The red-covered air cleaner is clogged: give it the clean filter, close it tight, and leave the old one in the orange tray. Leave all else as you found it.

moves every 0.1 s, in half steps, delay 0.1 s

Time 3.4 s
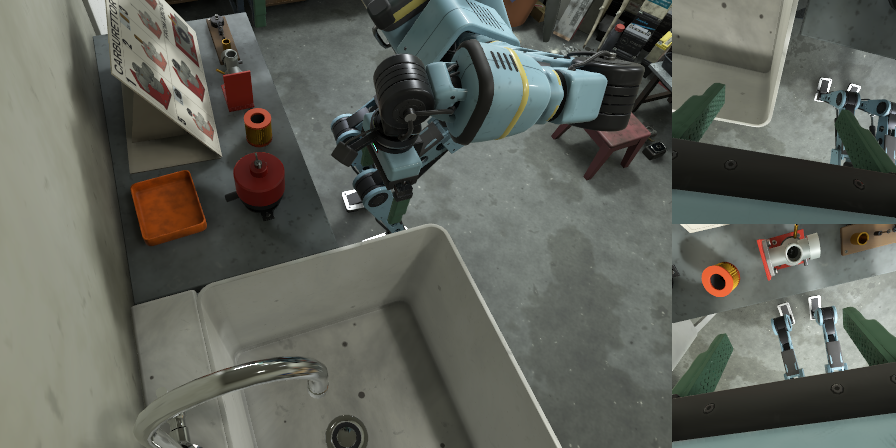C558 R468660472499600500467500594110e458624546 L528671370500600500467500594110e603627387

hold
B501502503
B505507512
B509515523
B513522534
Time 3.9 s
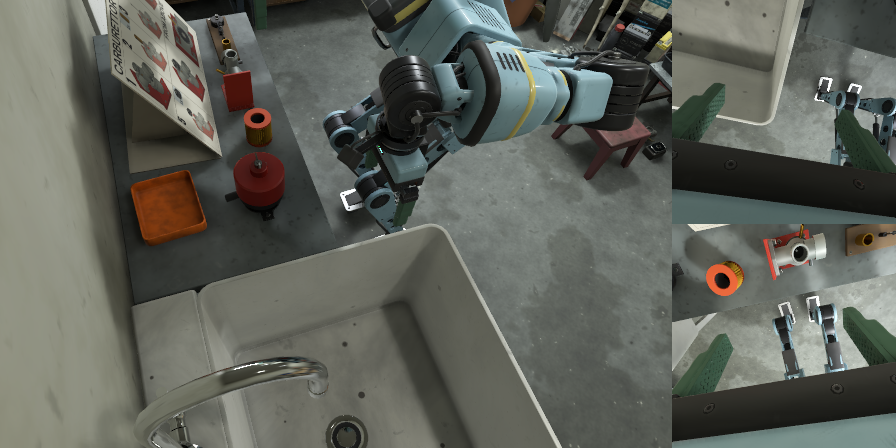C558 R469660466499600500464500593110e457624539 L532670366500600499464501593110e607627385

B516528543
B518532549
B519534552
B519534552
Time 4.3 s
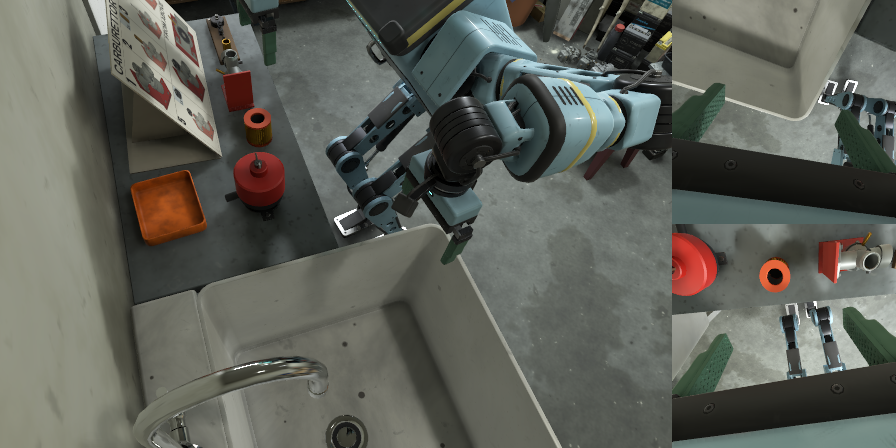C558 R475660437499600500451500587110e452624509 L551671347500600500451500587110e623627377

B518532550
B516529545
B514524537
B510517527
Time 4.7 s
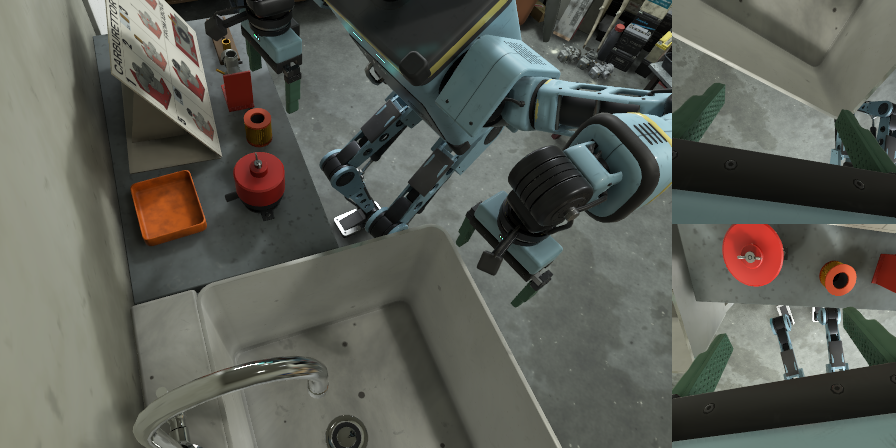C558 R485660411499600500440500580110e452624479 L573671332500600500440500580110e639627371

B506510516
hold
hold
hold
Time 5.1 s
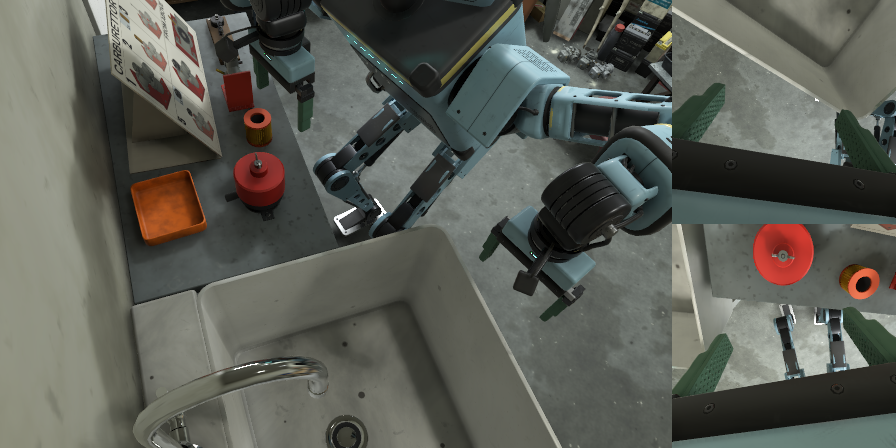C558 R487660405499600500437500578110e453624473 L577671329500600500437500578110e642627370

hold
hold
hold
hold
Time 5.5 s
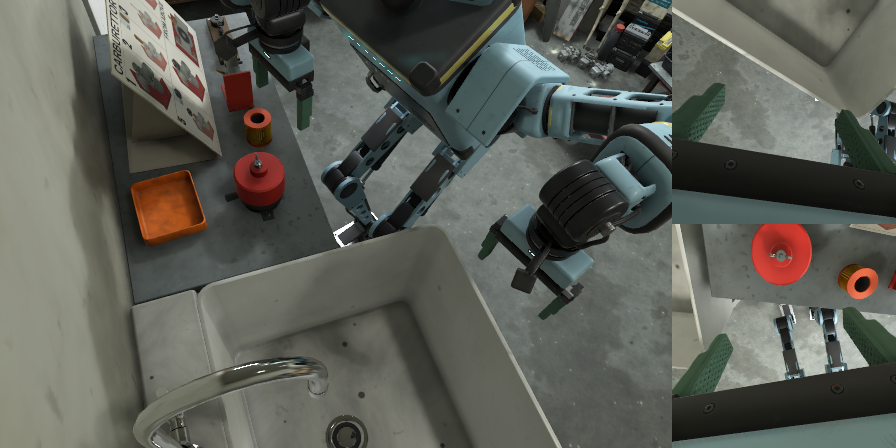C558 R487660406499600500437500578110e453624473 L577671330500600500438500578110e642627371

R494514496500506500460
R487532493500512500460
R479554487500520500460
R473568484500528500464
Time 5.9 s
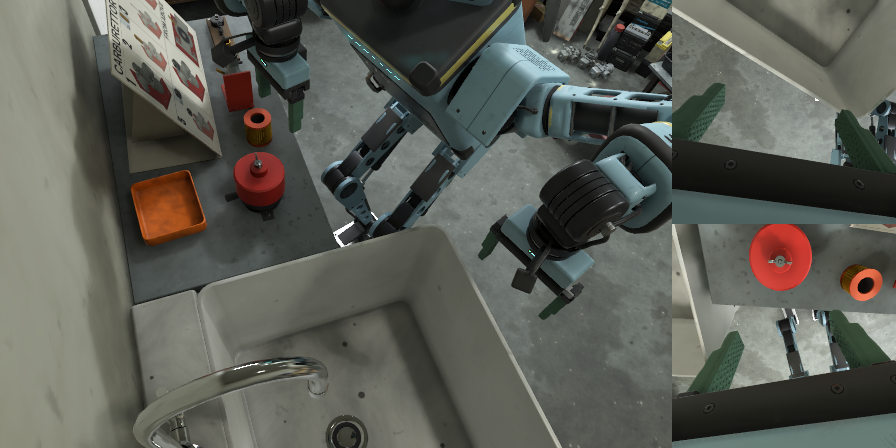C558 R484667404499600500444500583071e451627473 L577671330500600500438500578110e642627371

R471574482500530498500
R471570482500528498500
R477556486500522500500
R485538491500516500500e496510498
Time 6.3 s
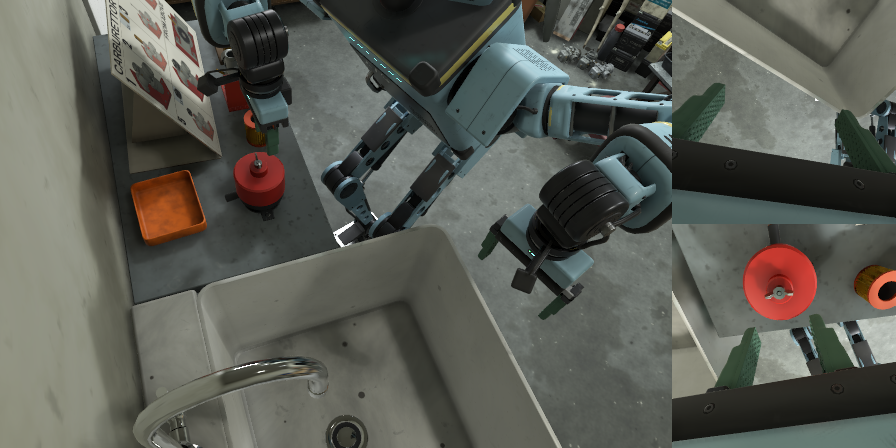C558 R478681401500600500462500592050e448634471 L577671330500600500438500578110e642627371

R494518496
R498504498
hold
hold
R494510498500500500496
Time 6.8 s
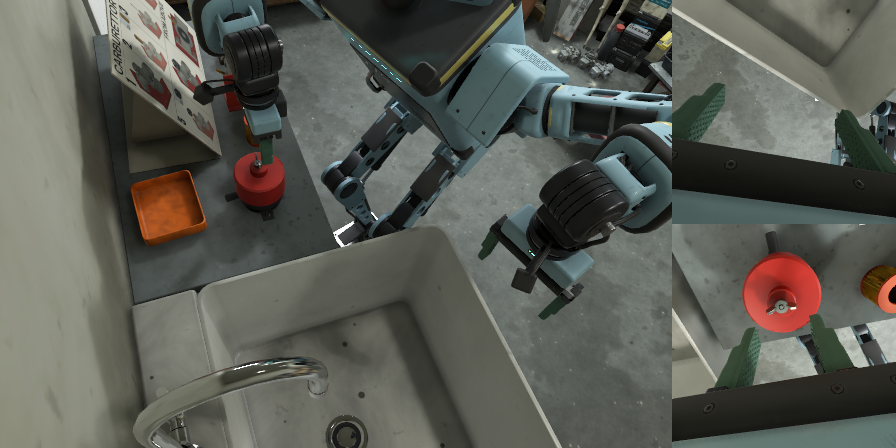C558 R477683400500600500465500594050e448634471 L577671330500600500438500578110e642627371

R488520497
R486530495
R488534495
R494532496
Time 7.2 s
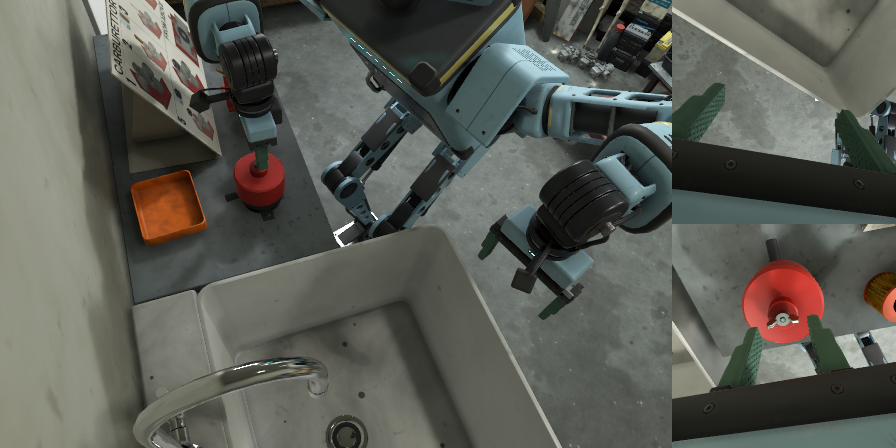C558 R475689399500600500465500594046e446637471 L577671330500600500438500578110e642627371

R498526500
R500514500
R500506500
hold
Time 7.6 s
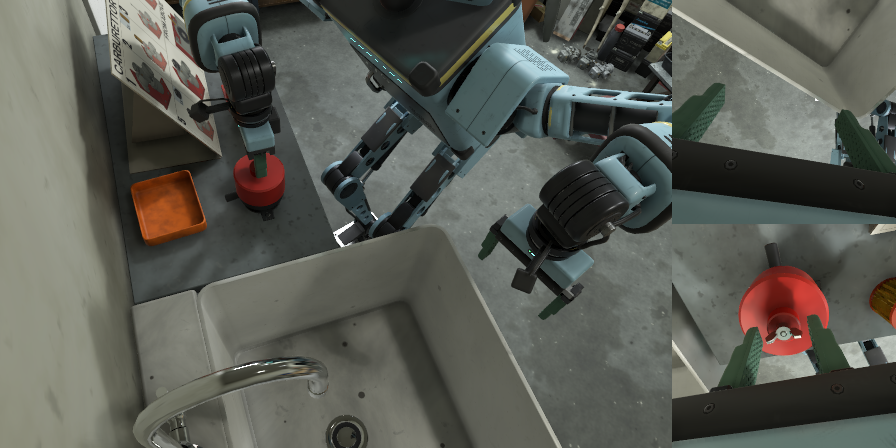C558 R475693399500600500465500594046e445639471 L577671330500600500438500578110e642627371

R500502500500500500480
hold
hold
hold
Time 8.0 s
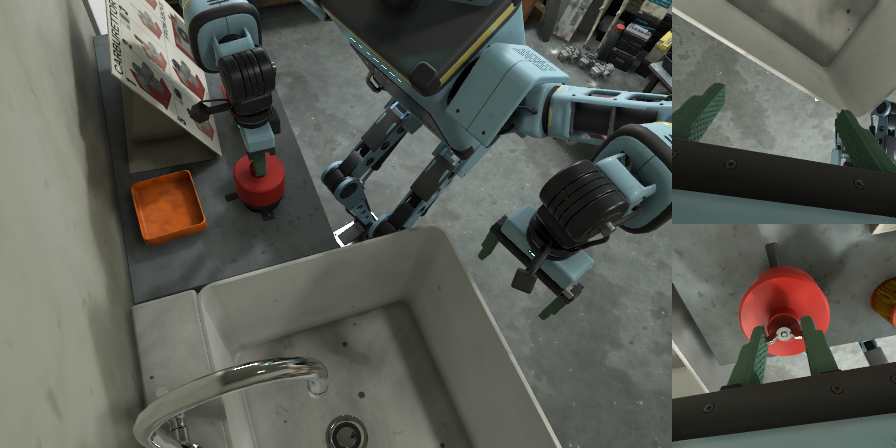C558 R475693399500600500465500594034e445639471 L577671330500600500438500578110e642627371

R500500500500494500500
R500500500500468500500
R500500502500442500490
R500500502500430500500
R500500502500426500500e498508498
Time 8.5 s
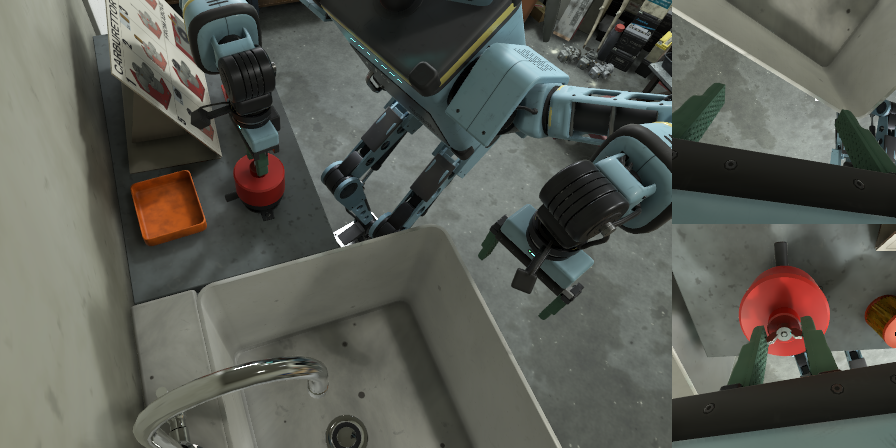C558 R475693399500600500440500580034e445642470 L577671330500600500438500578110e642627371

R500500502500426500500
R500500502500430500500
R498500502500456500500
hold
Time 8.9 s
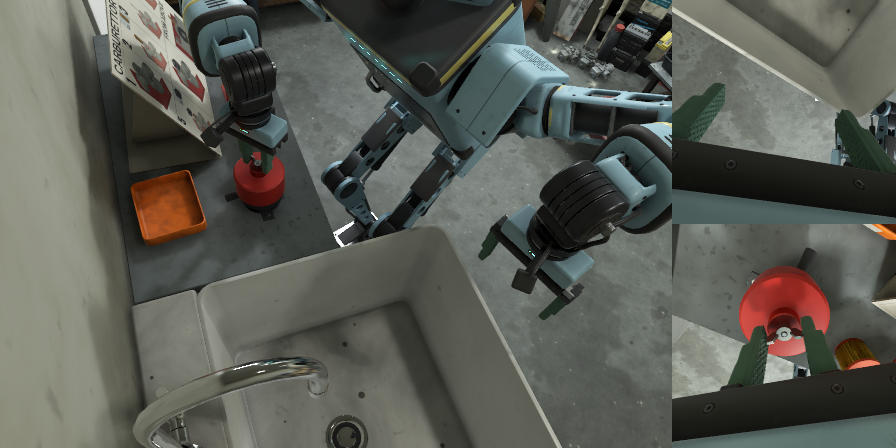C558 R475693399500600500409500540034e444644470 L577671330500600500438500578110e642627371

R498500502500498500500
hold
R500500500
hold
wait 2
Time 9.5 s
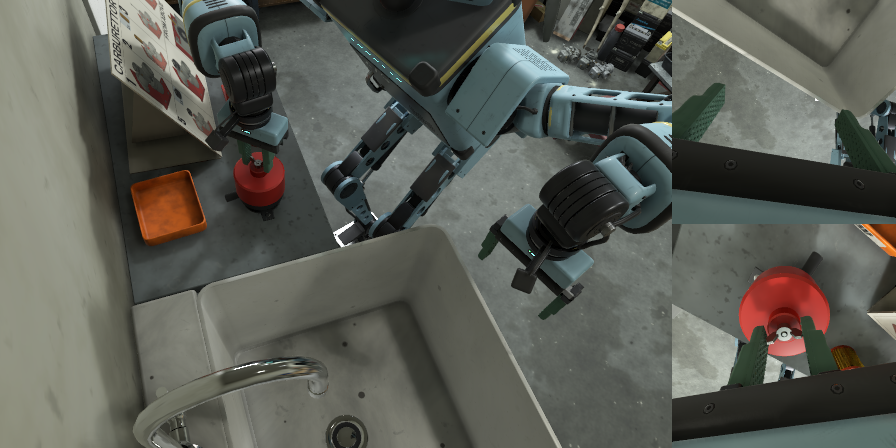C558 R475693399500600500407500538034e444644470 L577671330500600500438500578110e642627371

R500500500500500500510
R500500500500500500509
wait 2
R500500502
R503498514
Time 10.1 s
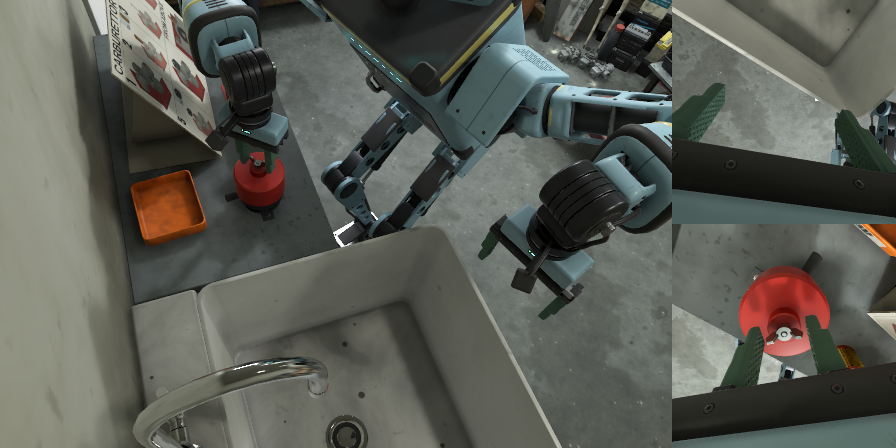C558 R475693399500600500407500538043e444644470 L577671330500600500438500578110e642627371

R506494530
R492494537
R472496534
R461498521500502500500
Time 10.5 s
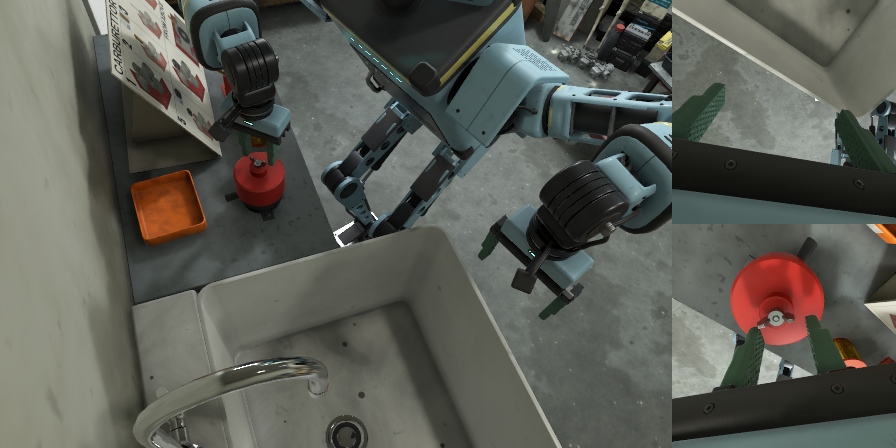C558 R474692405500600500407500538043e441643476 L577671330500600500438500578110e642627371

R462500509
R467500492500502500500
R471500480500502500500
R482500467502502500500
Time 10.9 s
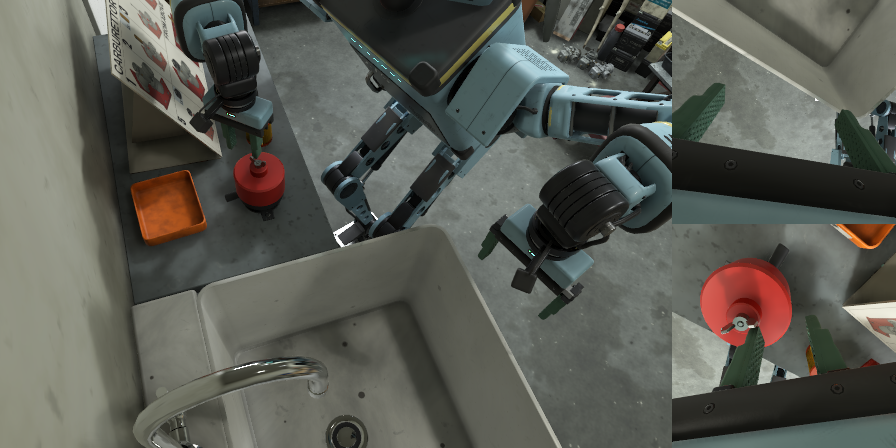C558 R466692405500600500408500539043e439644477 L577671330500600500438500578110e642627371

R489500461500504502500
R503502462
R518500471500504500500
R529500486
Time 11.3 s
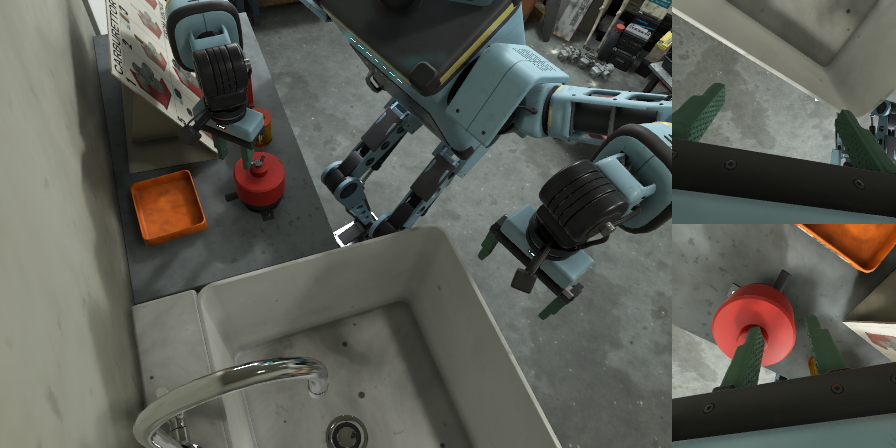C558 R465692398500600500409500541042e443645471 L577671330500600500438500578110e642627371

R536498500498502500500
R535500516498502500500e499488508
R532500532
R517498541500502498500
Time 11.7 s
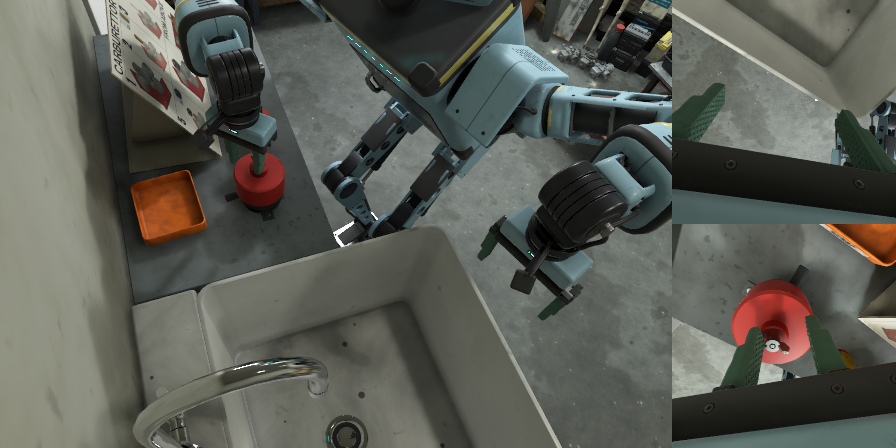C558 R471692399499600500410499543042e443643472 L577671329500600500438500578110e642627371

R503498544
R486500533502502500500
R473500520502504500500
R466500506
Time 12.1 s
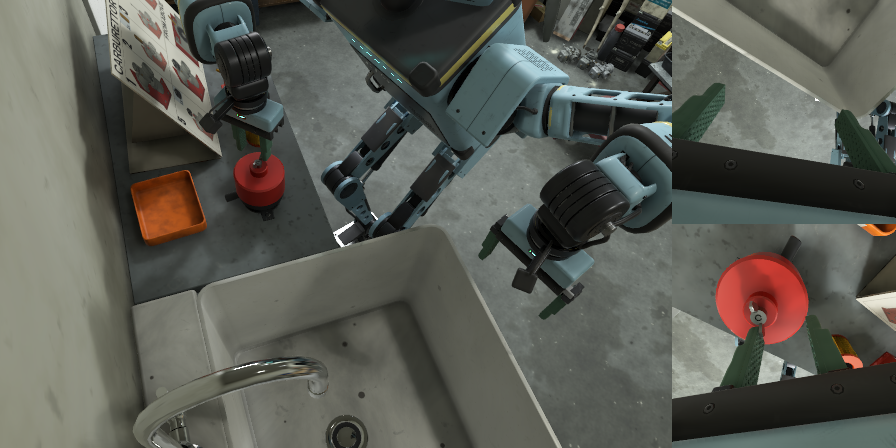C558 R471692406500600500410500544043e440643477 L577671330500600500437500578110e642627371

R463500492
R468500476500502502500
R480502463500504502500
R493502460
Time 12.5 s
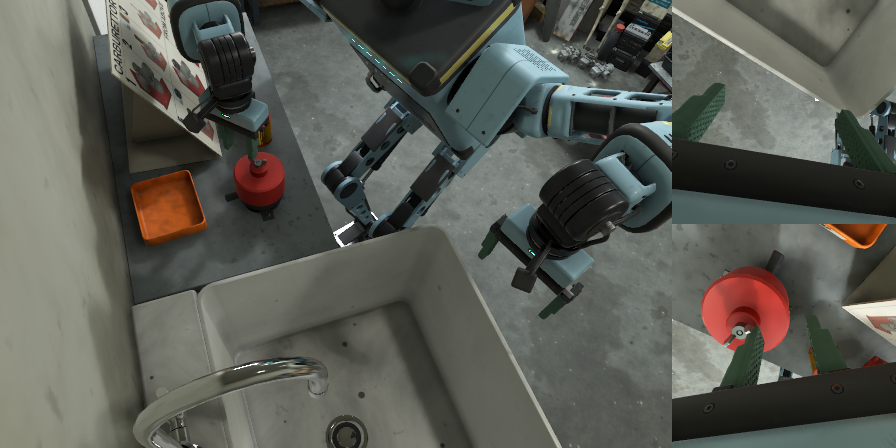C558 R465691404500600500411500545043e440644476 L577671330500600500438500578110e642627371

R510500465500502500500
R525498478500502500500
R532498492500504500500
R536500506
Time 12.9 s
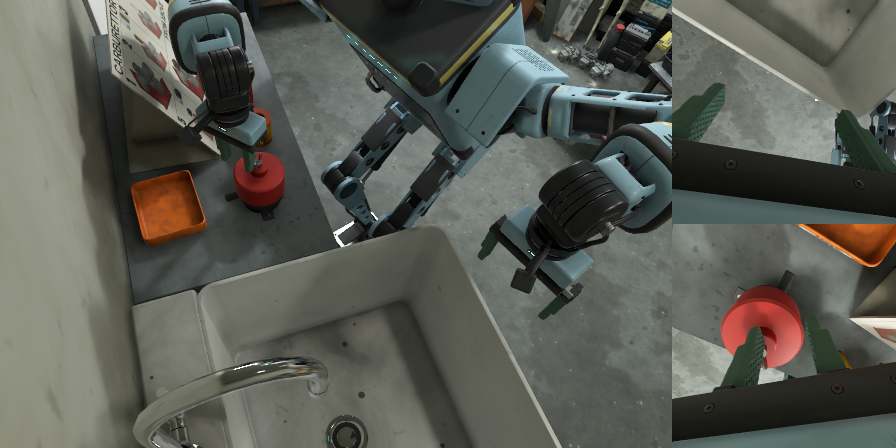C558 R467692398500600501412499547042e444644471 L577671330500600500438500578110e642627371

R535500520498502500500e497488510
R529500538500502498500
R513498545
R497498538
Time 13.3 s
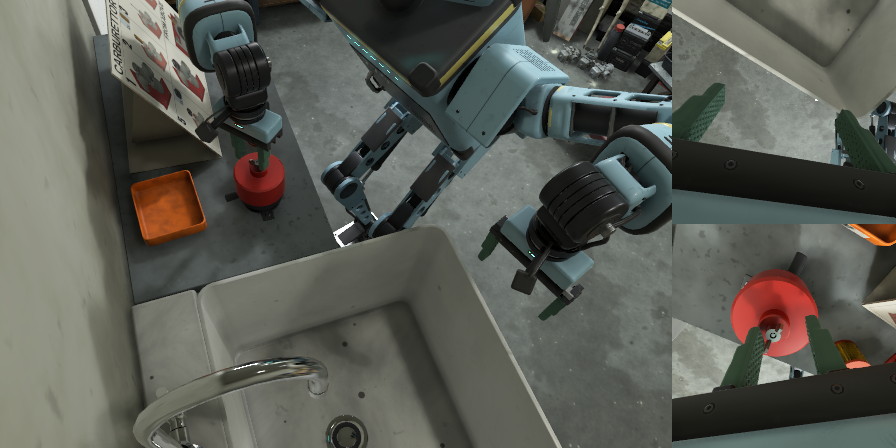C558 R473692401500600500413500549043e443642473 L577671330500600500437500578110e642627371

R482500527502502500500
R471500514502504500500
R464500500
R465500482500502500500
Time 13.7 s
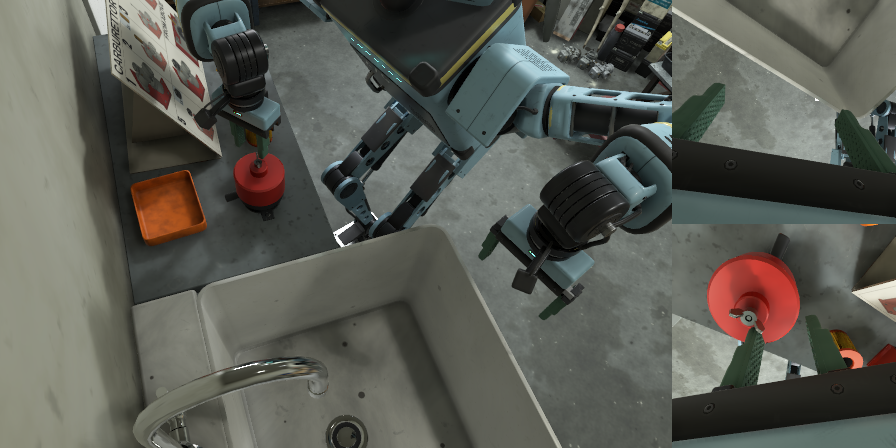C558 R469691407500600500414500550043e439643478 L577671330500600500438500578110e642627371

R472500470500502500500
R483500463500504502500
R499502462
R516502471498502500500
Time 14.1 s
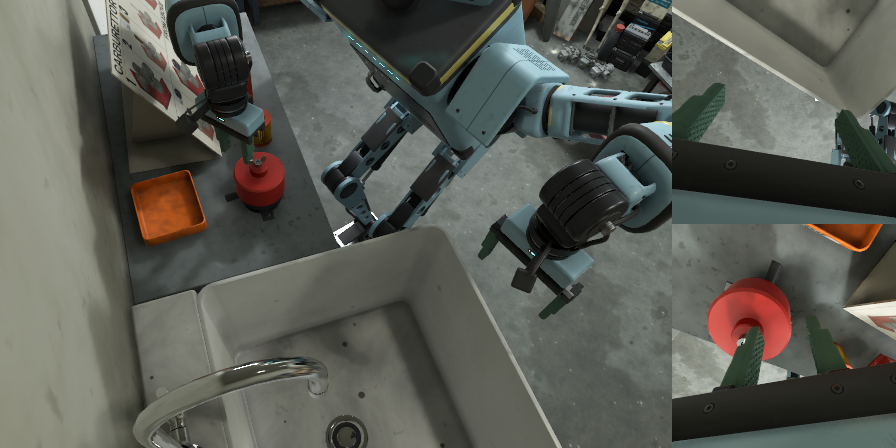C558 R465691401500600501415500552042e442644473 L577671330500600500438500578110e642627371

R527500480498504500500
R534498496
R539498511500502500500
R534500528e495490512
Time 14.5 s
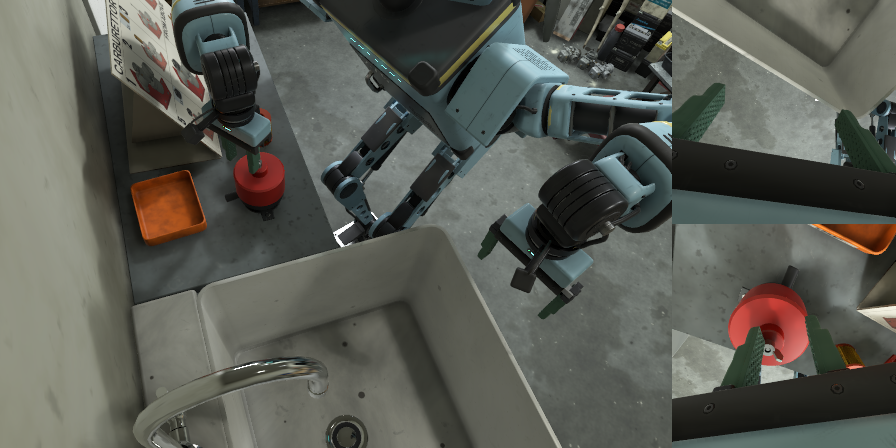C558 R469691398499600500416500554042e444644471 L577671330500600500438500578110e642627371

R523498541500502500500e488488525
R505498542e482494531
R490500535500502498500e480498533
R477500522502502498500
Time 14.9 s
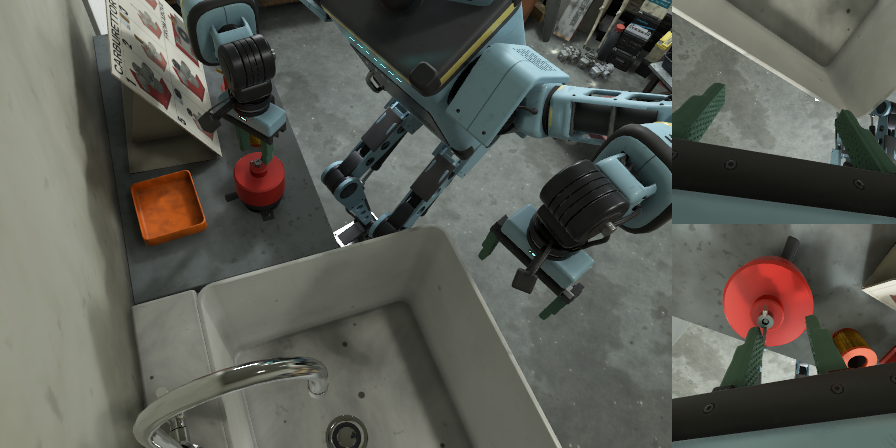C558 R473691405499600499416500555043e440642477 L577671330500600500438500578110e642627371

R467500510502504500500
R464500494
R466500478
R478500465500502500500
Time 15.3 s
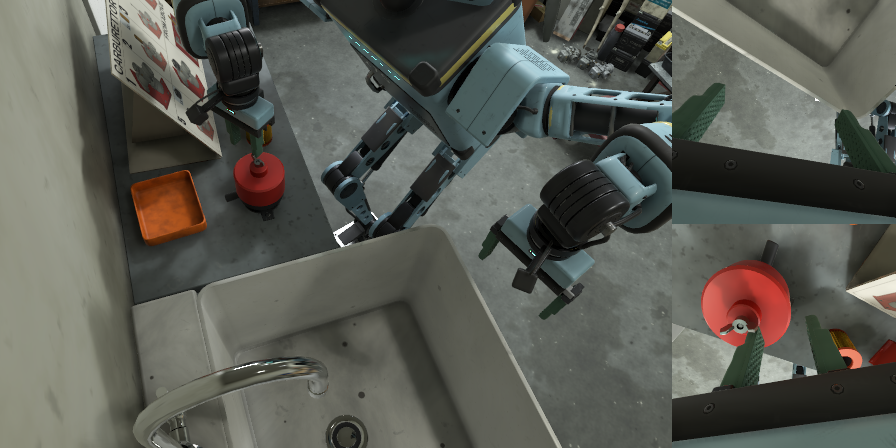C558 R467691406500600500417500556043e440643478 L577671330500600500438500578110e642627371

R487500461
R506500466500504502500
R520500473
R531500488498502500500
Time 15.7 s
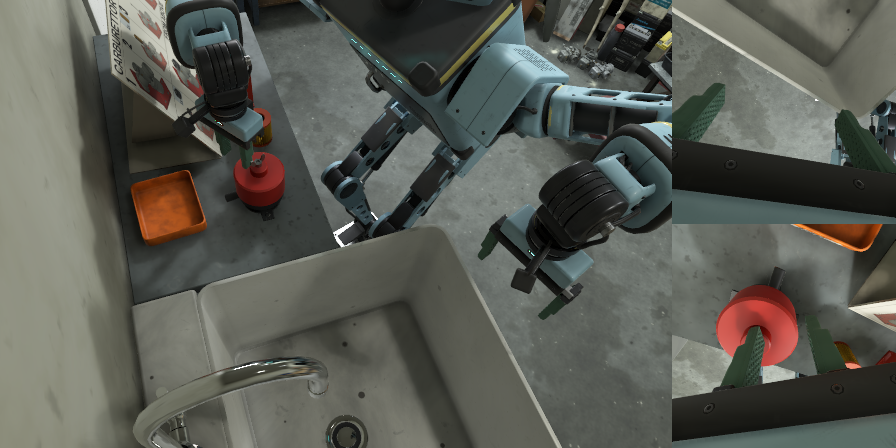C558 R466691399500600501418499558042e443643472 L577671330500600500438500578110e642627371

R536500502498502500500
R535500518500504500500
R534500534
R519498541500502498500
